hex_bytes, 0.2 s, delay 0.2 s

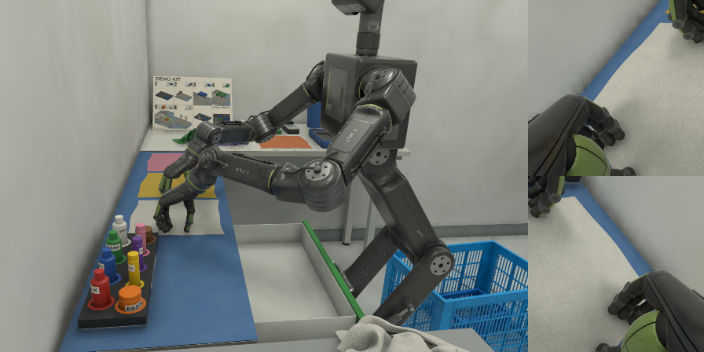R -243 505 1252, 0 100 0, -87 0 -49, 37, tips 15 18 125, 21 69 125, 4 71 126, -12 69 122, -27 71 109. L -211 504 1052, -2 100 0, 99 2 -17, 33, tips 14 -18 125, 21 -66 126, 4 -67 126, -13 -67 122, -27 -73 109. Base. Camera 1321, 2 32 95, 100 -5 0

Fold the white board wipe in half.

800800800800800800B438008008008007DA8018007ED8008007DA8007FF7DA800800800800800800800DC68007E480280082D80180082E80180082E801800820800800800800
